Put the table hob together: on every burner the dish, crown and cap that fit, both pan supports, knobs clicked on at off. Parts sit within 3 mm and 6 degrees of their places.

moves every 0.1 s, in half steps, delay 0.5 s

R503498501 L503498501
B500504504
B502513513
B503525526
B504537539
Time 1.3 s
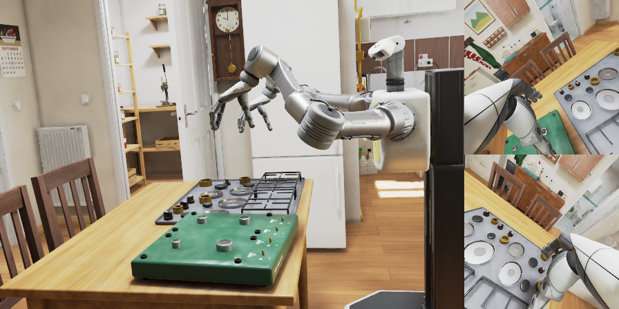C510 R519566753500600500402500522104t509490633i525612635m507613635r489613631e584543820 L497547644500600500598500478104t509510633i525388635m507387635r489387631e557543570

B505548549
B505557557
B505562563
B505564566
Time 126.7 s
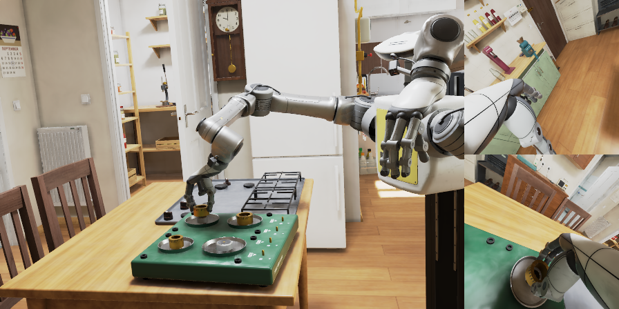C510 R467607616499600497416501554041t514522634i527579635m507579636r489546560e521530680 L572547458500600501570499572104t509510633i525388635m506387635r489387631e680500491

R502500499502500499500t503532491
R502504499t503532491
R502508499503500501500t503532490
R503508501t503532490
R503508501t503532490
R503508501t503532491
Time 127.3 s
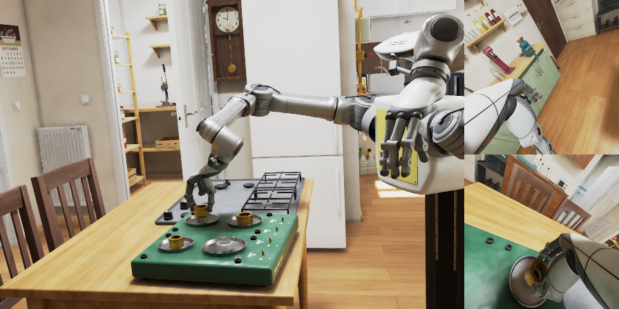C510 R467607616499600497416501554041t514522634i527579635m507579636r489546560e522530681 L572547458500600501570499572104t509510633i525388635m506387635r489387631e680500491

R502508499t503532491
R502508499t503532491
R502508499t503532490
R503508501t503532490
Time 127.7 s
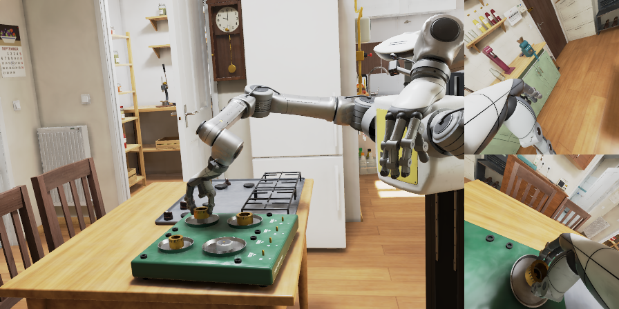C510 R467610616499600499416500554041t514522634i527579635m507579636r489546560e521531679 L572547458500600501570499572104t509510633i525388635m506387635r489387631e680500491

R503506501t503532490
Rt503532491
Rt503532491
Rt503532490
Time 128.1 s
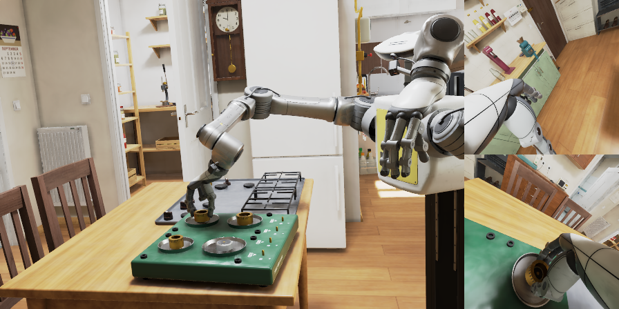C510 R467612616499600499416500554041t514522634i527579635m507579636r489546560e521532679 L572547458500600501570499572104t509510633i525388635m506387635r489387631e680500491

Rt503532490
R503500501t502520496i498490498m499490497
R503498501t500503500i500498500m500498500
Rt500499500i500501500m500501500
hold
R503496498t500500499i500501500m500501500
Ri500501500m500501500
R503492501t500497500i500504500m500504500
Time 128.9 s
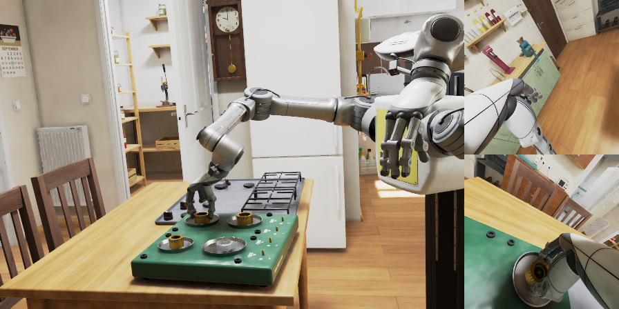C510 R467613616499600499416500554042t514521634i527580635m507579636r489546560e521533679 L572547458500600501570499572104t509510633i525388635m506387635r489387631e680500491

R501480506t499493500i499508500m500508499r500498504
R502468518500502500500t499491500i499509500m500510499r500499506
R502460537500506500500t499491500i499510500m500510500r500499506
R500458561500508500500t499491500i500510500m500509500r500499506
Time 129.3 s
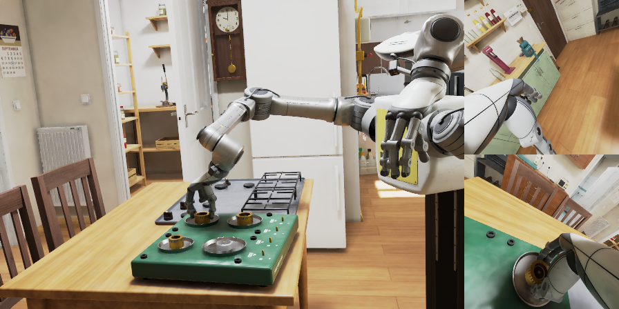C510 R467613616499600499416500554046t513519634i527581636m507581636r489546560e521533679 L572547458500600501570499572104t509510633i525388635m506387635r489387631e680500490

R501462584500510500500t499492500i500508500m500507500r500499505
R500468599501512497500
R499474604501514497500i500501500
R498480607500514500500
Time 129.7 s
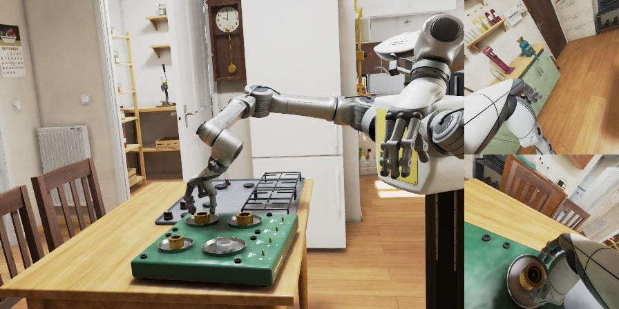C510 R467607620499600498417500555065t512511634i526592636m507592635r489545566e522529683 L572547458500600501570499572104t509510633i525388635m506387635r489387631e680500491

R498486607500514500500
R498488607502514499500
R500490606502514499500
R500492606502514499500
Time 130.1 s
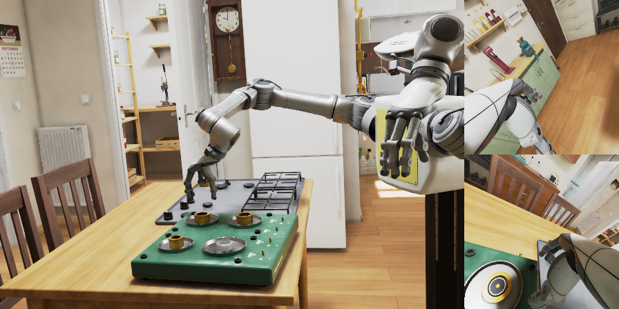C510 R466600640499600498422501562080t511503634i526599636m507599635r489544571e526525699 L572547458500600501570499572104t509510633i525388635m506387635r489387631e680500490

R498494607502514499500
R498496607502514499500e531498549
R500496606503514501500
R500496606501514502500
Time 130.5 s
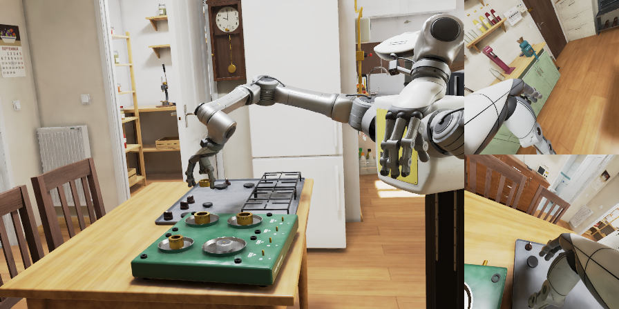C510 R465598660499600498428501569080t511503634i526599636m507599635r489544571e530524711 L572547458500600501570499572104t509510633i525388635m506387635r489387631e680500490

R500500606500514500500
R499502609502514499500
R498502607502514499500
R499502604501514502500
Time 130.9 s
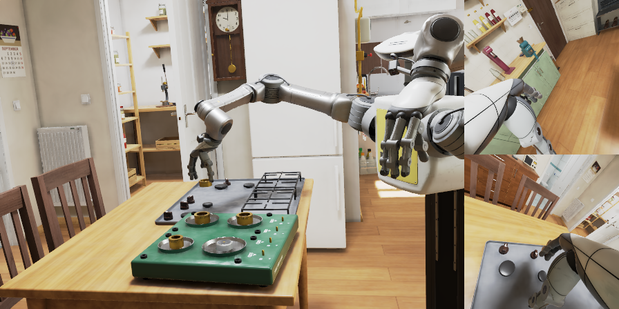C510 R464598686499600499436500577080t511503634i526599636m507599635r489544571e539523727 L572547458500600501570499572104t509510633i525388635m506387635r489387631e680500490

R500506606501514502500
R501506608501514502500
R500508606500514500500e516508518
R499508604500514500500
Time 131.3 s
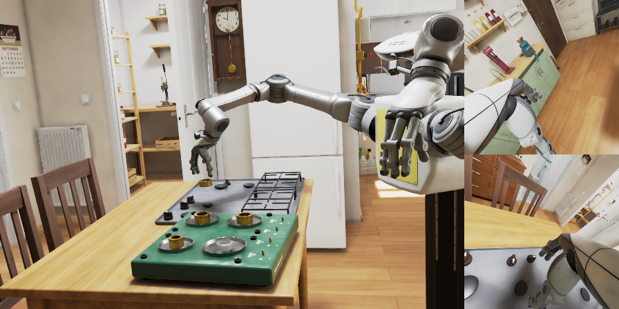C510 R462598709500600499444501583080t511503634i526599636m507599635r489544571e546524737 L572547458500600501570499572104t509510633i525388635m506387635r489387631e680500490

R499510604503514501500
R500514606503512501500
R500514606501512502500
R502516605501514502500
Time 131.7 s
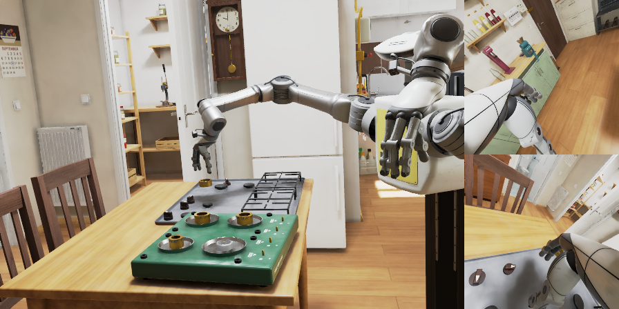C510 R462600729500600499452501588080t511503634i526599636m507599635r489544571e551526743 L572547458500600501570499572104t509510633i525388635m506387635r489387631e680500490

R500520603501514502500
R499524602501514502500
R499528602503514501500
R498534595503512501500
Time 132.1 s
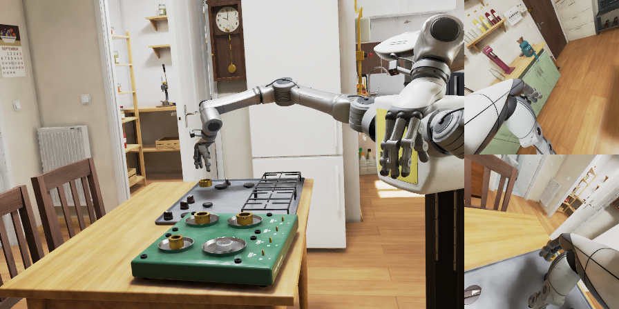C510 R460603752500600499461501592080t511503634i526599636m507599635r489544571e554528746 L572547458500600501570499572104t509510633i525388635m506387635r489387631e680500490

R499540585501510502500
R500544568501510502500
R501544544
R501538521
